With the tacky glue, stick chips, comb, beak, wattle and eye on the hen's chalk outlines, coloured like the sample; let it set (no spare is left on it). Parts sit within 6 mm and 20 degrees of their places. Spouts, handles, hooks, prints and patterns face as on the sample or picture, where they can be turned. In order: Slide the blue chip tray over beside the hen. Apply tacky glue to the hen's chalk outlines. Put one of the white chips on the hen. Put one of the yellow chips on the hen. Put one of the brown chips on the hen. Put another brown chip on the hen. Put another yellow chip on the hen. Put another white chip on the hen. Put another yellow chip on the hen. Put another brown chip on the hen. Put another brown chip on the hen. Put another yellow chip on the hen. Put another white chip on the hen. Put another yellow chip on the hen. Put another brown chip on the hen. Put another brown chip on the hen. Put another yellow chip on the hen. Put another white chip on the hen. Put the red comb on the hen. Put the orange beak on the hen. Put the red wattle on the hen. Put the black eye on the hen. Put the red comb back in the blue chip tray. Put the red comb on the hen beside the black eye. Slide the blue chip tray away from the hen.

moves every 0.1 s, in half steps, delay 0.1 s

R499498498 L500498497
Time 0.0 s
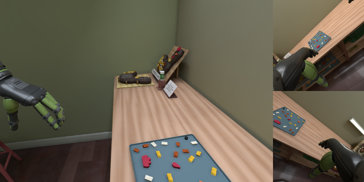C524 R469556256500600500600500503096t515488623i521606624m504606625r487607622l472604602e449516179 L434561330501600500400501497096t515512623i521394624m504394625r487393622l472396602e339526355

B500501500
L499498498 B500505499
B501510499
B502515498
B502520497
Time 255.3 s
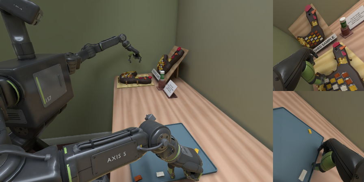C524 R540612326500600503598500519029t516516625i515577626m506544571r490540563l479539557e448556286 L498572565500600500401500485045t515494620i515412621m506456574r490460566l479461560e412544528

R521498423497500500500t499496500i500505500m500500497r500501498l500501498
R519498437496498498500t500496500i500504500m500500499
R512498455t500497500m500500501r500501501l500500501
R506496474i500502500m500500502
R498486494t500496500i500503500m500500506r500500502l500500502
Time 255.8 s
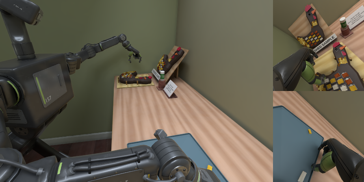C524 R545612309500600500598500519037t516511625i515583625m506544569r490541562l479540556e448557285 L498572565500600500401500485045t515494620i515412621m506456574r490460566l479461560e412544528

R490472507t499505500i500495500r500499504l500499504
R474448511t500509499i500491499m500500503l500500503
R455430510t501521497i502480498m500500498r499500500l500500499e467462467
R443420506t500503500i500497500m500500501r500500501l500500501
R440422506t499496501i499504501m500500501r500500501
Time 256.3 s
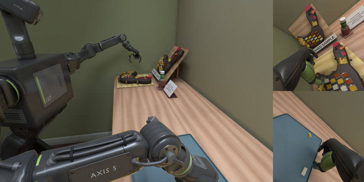C524 R536598311501600500598499519017t516525623i516569624m506544573r490540564l479539558e441550279 L498572565500600500401500485045t515494620i515412621m506456574r490460566l479461560e412543528

R449434505
R461446504t500496500
R474462501i500501500
R484478502
R490490500
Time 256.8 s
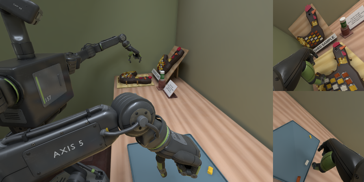C524 R527585312501600500598499519029t515516624i515577626m506544574r490540566l479539560e435546274 L498572565500600500401500485045t515494620i515412621m506456574r490460566l479461560e412544528

hold
R499498498
hold
hold
hold
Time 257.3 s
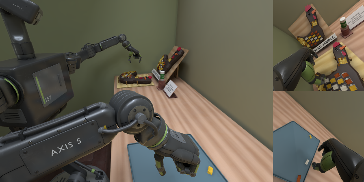C524 R527585313500600500598500519029t515516624i515577626m506544574r490540566l479539560e435545274 L498572565500600500401500485045t515494620i515412621m506456574r490460566l479461560e412544528

hold
hold
hold
hold
hold
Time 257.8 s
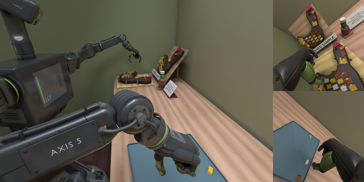C524 R527585313500600500598500519029t515516624i515577626m506544574r490540566l479539560e435545274 L498572565500600500401500485045t515494620i515412621m506456574r490460566l479461560e412544528

hold
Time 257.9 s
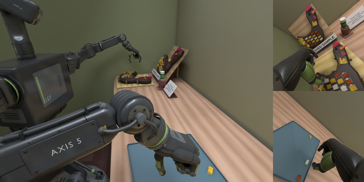C524 R527585313500600500598500519029t515516624i515577626m506544574r490540566l479539560e435545274 L498572565500600500401500485045t515494620i515412621m506456574r490460566l479461560e412544528

hold
hold
hold
hold
hold
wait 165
done
